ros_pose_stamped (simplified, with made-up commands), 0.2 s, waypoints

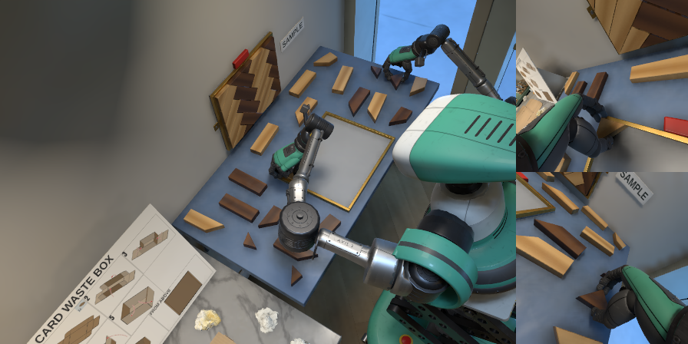R 478 -500 825, 0 -1 -100, 100 8 0, 32, tips 15 24 125, 24 71 126, 6 70 125, -10 40 65, -21 39 59. L 594 31 830, 0 1 -100, -71 -71 -1, 35, tips 15 -22 124, 24 -72 125, 5 -72 125, -10 -42 56, -22 -42 51. Base. Camera 62 665 1990, 43 -41 -81, -81 -57 -14
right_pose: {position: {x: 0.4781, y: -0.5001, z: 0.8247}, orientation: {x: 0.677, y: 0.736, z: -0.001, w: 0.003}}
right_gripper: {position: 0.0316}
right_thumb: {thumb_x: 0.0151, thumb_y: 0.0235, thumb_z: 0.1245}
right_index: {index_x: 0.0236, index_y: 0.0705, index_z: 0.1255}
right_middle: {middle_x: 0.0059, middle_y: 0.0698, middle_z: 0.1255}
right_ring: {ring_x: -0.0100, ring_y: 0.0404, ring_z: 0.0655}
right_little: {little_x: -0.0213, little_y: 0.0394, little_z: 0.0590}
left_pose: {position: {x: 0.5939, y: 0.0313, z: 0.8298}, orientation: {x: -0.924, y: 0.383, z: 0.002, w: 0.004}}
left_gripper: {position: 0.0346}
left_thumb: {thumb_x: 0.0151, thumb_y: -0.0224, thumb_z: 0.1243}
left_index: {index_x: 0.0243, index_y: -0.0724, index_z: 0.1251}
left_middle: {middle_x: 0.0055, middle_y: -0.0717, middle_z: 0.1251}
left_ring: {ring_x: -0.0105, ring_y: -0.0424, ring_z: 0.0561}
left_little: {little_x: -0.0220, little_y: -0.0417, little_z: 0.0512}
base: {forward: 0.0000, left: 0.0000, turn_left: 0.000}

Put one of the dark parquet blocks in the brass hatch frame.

right_pose: {position: {x: 0.4785, y: -0.5002, z: 0.8246}, orientation: {x: 0.677, y: 0.736, z: -0.001, w: 0.003}}
right_gripper: {position: 0.0145}
right_thumb: {thumb_x: 0.0161, thumb_y: 0.0391, thumb_z: 0.1206}
right_index: {index_x: 0.0224, index_y: 0.0628, index_z: 0.1235}
right_middle: {middle_x: 0.0059, middle_y: 0.0629, middle_z: 0.1226}
right_ring: {ring_x: -0.0100, ring_y: 0.0405, ring_z: 0.0630}
right_little: {little_x: -0.0207, little_y: 0.0394, little_z: 0.0565}
left_pose: {position: {x: 0.5932, y: 0.0319, z: 0.8396}, orientation: {x: -0.923, y: 0.386, z: 0.002, w: 0.004}}
left_gripper: {position: 0.0375}
left_thumb: {thumb_x: 0.0151, thumb_y: -0.0204, thumb_z: 0.1243}
left_index: {index_x: 0.0243, index_y: -0.0736, index_z: 0.1251}
left_middle: {middle_x: 0.0054, middle_y: -0.0729, middle_z: 0.1251}
left_ring: {ring_x: -0.0106, ring_y: -0.0415, ring_z: 0.0570}
left_little: {little_x: -0.0216, little_y: -0.0417, little_z: 0.0511}
base: {forward: 0.0000, left: -0.0001, turn_left: 0.000}
